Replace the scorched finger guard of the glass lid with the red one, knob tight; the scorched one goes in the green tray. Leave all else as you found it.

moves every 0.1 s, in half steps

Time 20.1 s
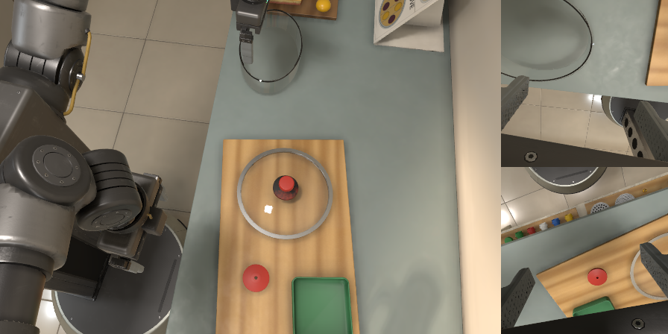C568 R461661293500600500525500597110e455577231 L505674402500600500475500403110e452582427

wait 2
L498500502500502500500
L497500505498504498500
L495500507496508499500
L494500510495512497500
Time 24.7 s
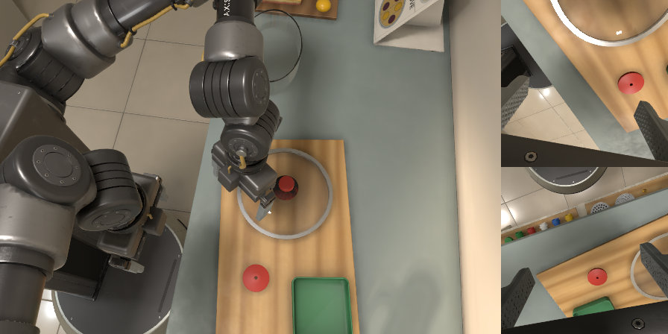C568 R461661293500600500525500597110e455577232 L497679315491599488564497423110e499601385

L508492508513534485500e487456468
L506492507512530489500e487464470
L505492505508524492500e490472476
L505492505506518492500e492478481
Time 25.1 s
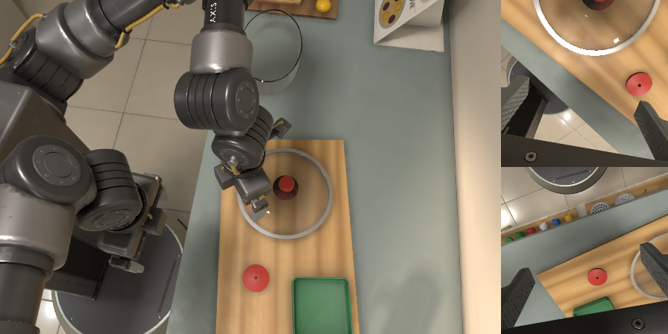C568 R461661293500600500525500597110e455577231 L499677317497600497545499411110e496593379

L505496505505512495500e493484487
L502498502503508497500
L500498500
hold
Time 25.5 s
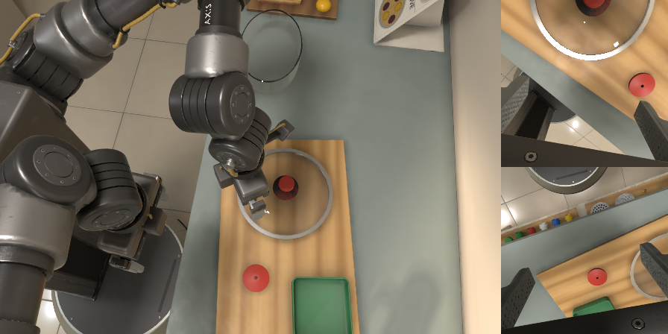C568 R461661293500600500525500597110e455577232 L499676317500600500539500408110e496591377

hold
hold
B499500504
B495500518
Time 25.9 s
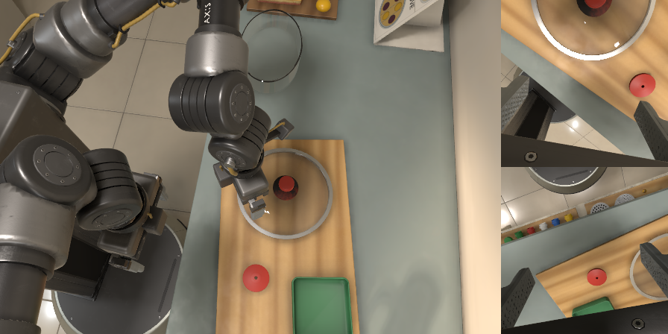C568 R461661293500600500525500597110e455577232 L499676318500600500540500408110e495591377

B489500536
L497498505 B485499550
R494498508 L494498508 B484499552
B487499543
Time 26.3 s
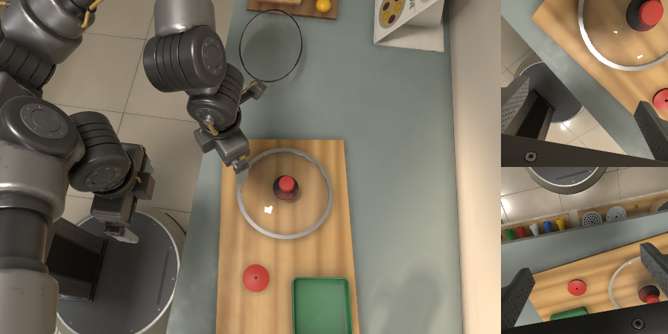C568 R455661307500600500511500599110e458577243 L489676336500600500552500415110e479591392

B492500526
hold
L506502492
R503500495
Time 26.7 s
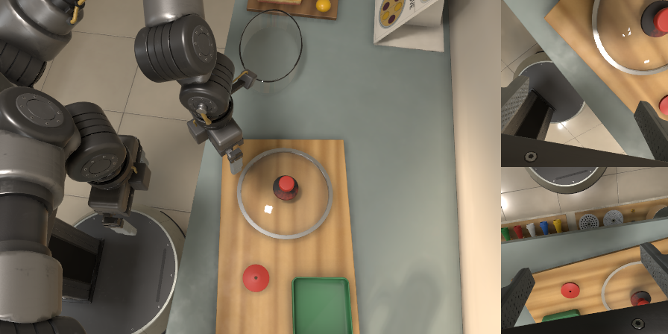C568 R454661308500600500508500600110e459577247 L488676339500600500555500416110e473591397

hold
L497498503
hold
hold
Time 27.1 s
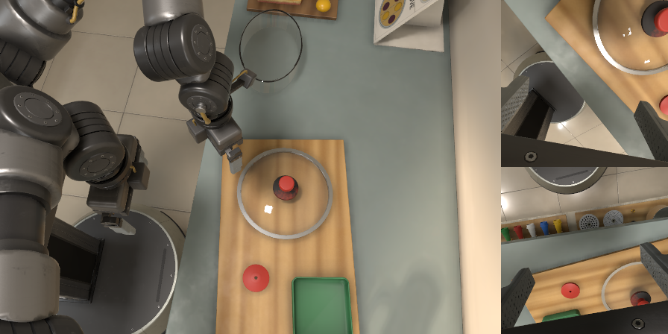C568 R454660308500600500508500600110e458577246 L487676339500600500555500416110e473591397

hold
hold
hold
R515514503502528508462 L509502496500502500460e498492490
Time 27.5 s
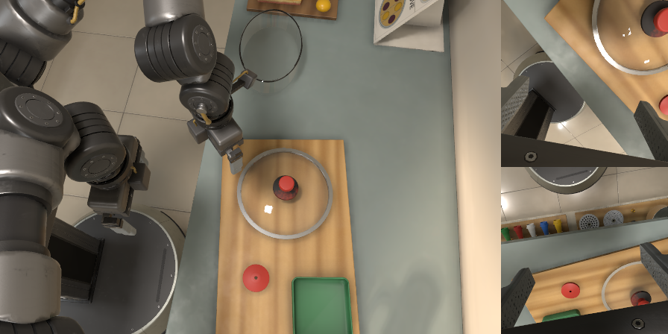C568 R454661308499600500510500600110e458577246 L487676339500600500555500416110e473591397

R534532505504558518500 L524506490500504500460e497486480
R555548508512586524500 L546510485500508500460e504492474
R568558511516604525500 L559514480500510500500
R573562514522612524500 L563514479500510500500
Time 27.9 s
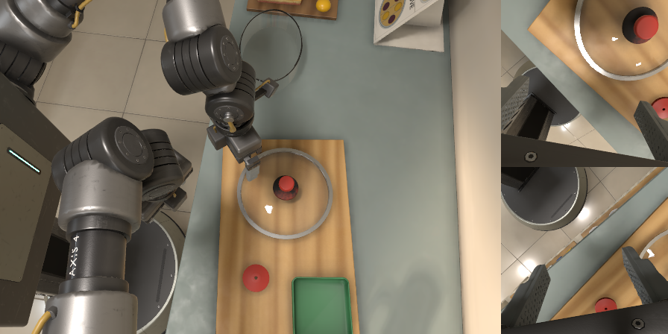C568 R466671310486598513568500573072e469591241 L497679336499600500550500413110e474590392

R573562516527612520500 L561514480500510498500
R576560517532614513500 L557514481500510498500
R580558517532614507500 L553516480500510498462
R581560514533612501500 L551516482500510498500
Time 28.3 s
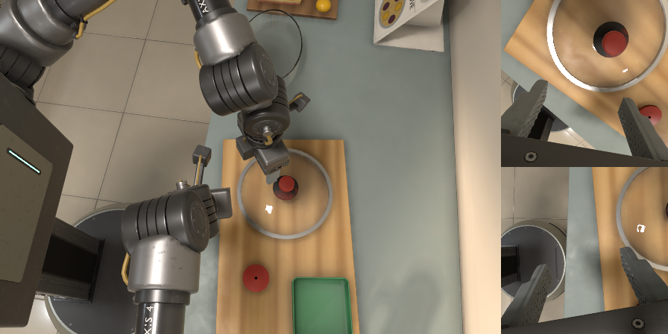C568 R482684314500591541600500500072e478613226 L509682332500600500544500410067e478593384

R583562512530610495500 L550520484500510498500
R586570501525610492500 L544522486498512498500
R579578494522604497500e514562525 L539522489493514497500
R563578490519590502500e511550540 L527520494491516496500
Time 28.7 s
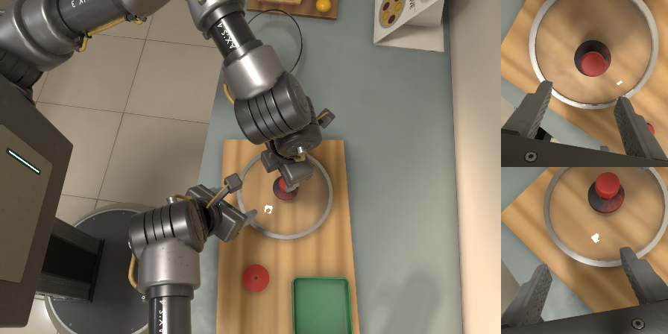C568 R497697315541582540575496433072e481625228 L519688329498600503541504409065e483598373

R547564497513568505500e509542549 L519516492490514494500
R523534501505538505500e504522536 L510510498
R506510499e501506514
R498500498e500500502
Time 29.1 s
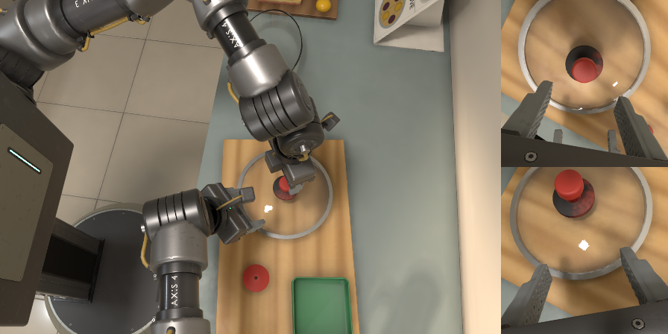C568 R502704315547582532557500418072e482631235 L521690329500600500536500407065e483600374

Re500498500
hold
L500502500
hold
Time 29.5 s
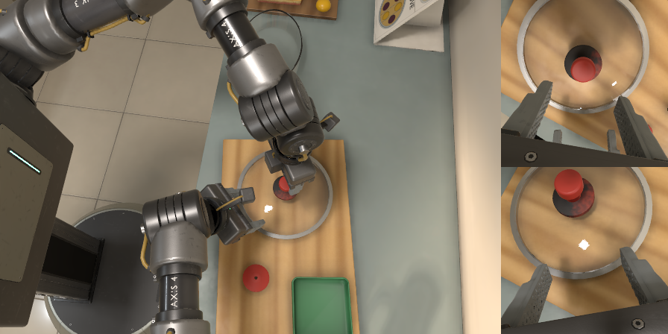C568 R502704315547582532557500418072e482631235 L521690328500600500536500407065e483600375

L500502500
hold
hold
hold
R503526503 L500508500
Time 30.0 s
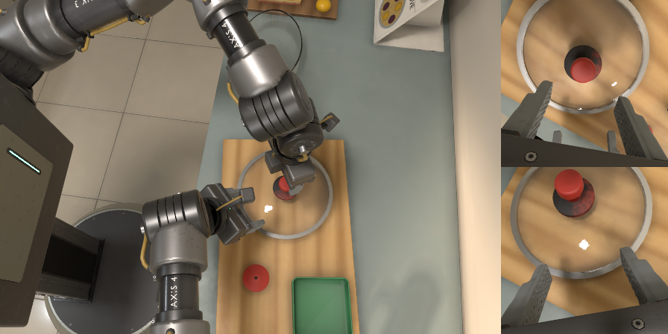C568 R502704315547582533557500418072e482631235 L521690328500600500536500407065e483600375

R506552507 L502518502
R508562508 L505534503500498502500
R507558505 L505546505
R503540503 L503550505500498500500
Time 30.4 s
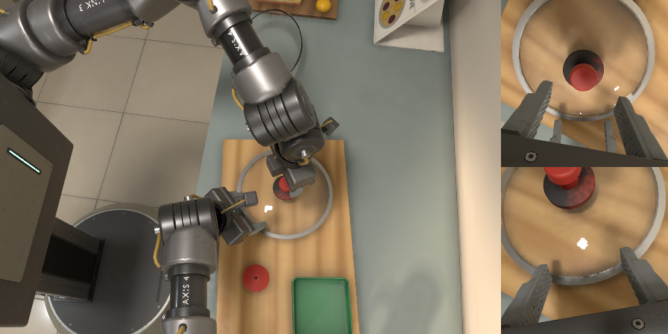C568 R503715317547582532557500418072e482640236 L522696329499600500537500407065e485604374

R500522502 L503548505
R500510500 L501546504500498500500
R500508498 L500542500
R500510500 L500532500
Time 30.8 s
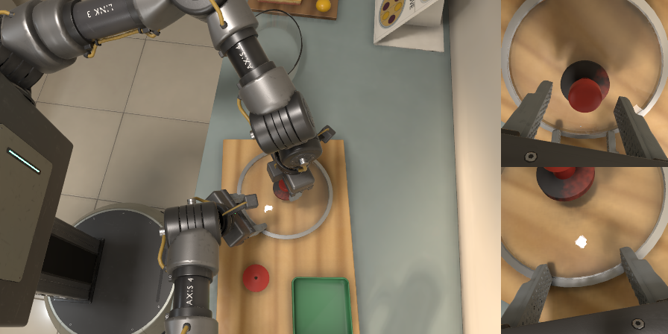C568 R503719317547582533557500418072e482643236 L522706330499600500538500408065e488611374

R500512500 L502522500
hold
hold
L502502502
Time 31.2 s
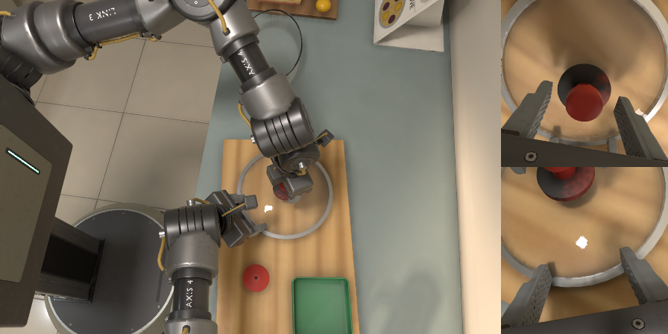C568 R503719317548581533557500418072e482643236 L522709329500600500538500408065e488613374

hold
L500500500500500500460
L502500500500500500460
L502500502500500500460
hold
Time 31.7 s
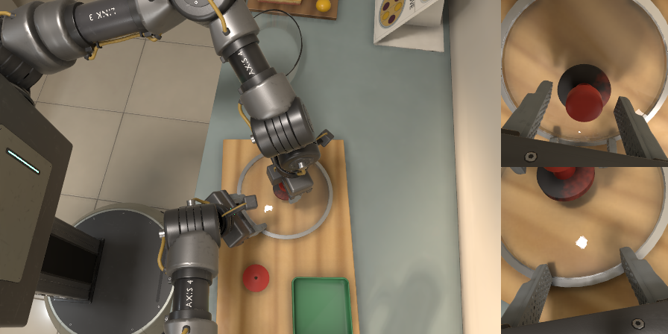C568 R503719317548581533557500418072e482643236 L522709330500600500538500408065e488613374

hold
hold
L502502500500500500463
hold
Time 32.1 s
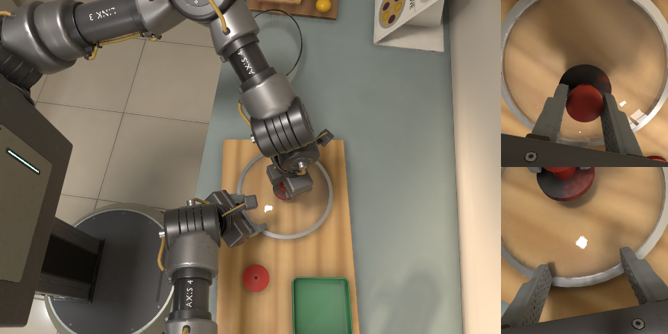C568 R503719317548581533557500418072e482643236 L522709330500600500538500408033e488613374

hold
hold
L502502500500492500500
L502502500500450500500
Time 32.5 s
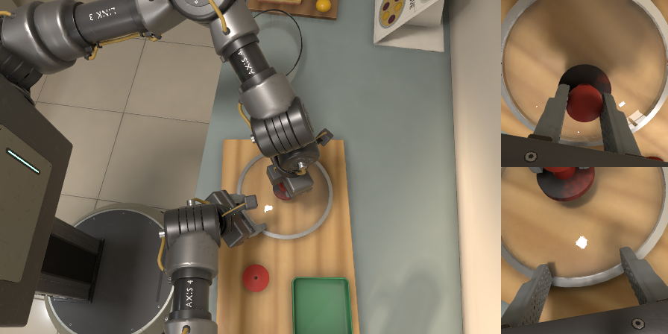C568 R503719317548581533557500418072e482643236 L522709330500600500543500410032e488613374

L502502500500404500500
L502502500500380500500
R500514500 L502502500504374499500
L502502500502376502500
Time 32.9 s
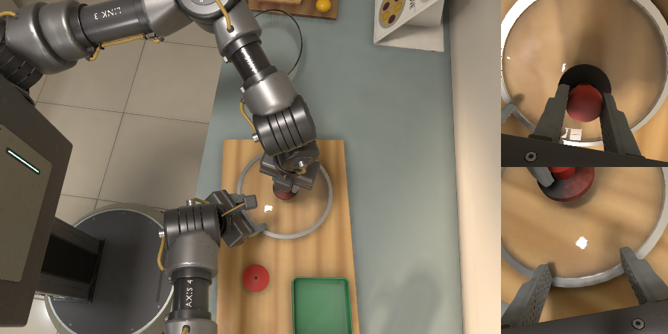C568 R503719317548581533557500418072e482644236 L522709330501600500596499472032e489618377

L502502500500376502500e502510500
L502502500500374502500e500502500
L500502500500376502500e499494496
L500502500500376502500
